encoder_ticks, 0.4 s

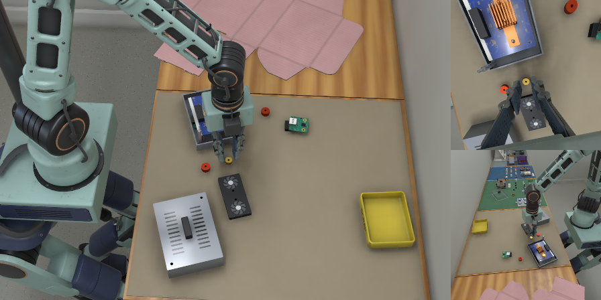R joints -54 11 -47 130 12 43 -108, 368 58 45, 0 0 -100, 96 27 0, 22. Torso joints 238. Base. Camera 417 -712 1176, -4 56 -82, 100 6 -1
1438,2178,1511,3529,2188,2532,822,22,238,0,0,2048

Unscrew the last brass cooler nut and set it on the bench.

1302,2113,1508,3495,2113,2607,1217,22,238,0,0,2048
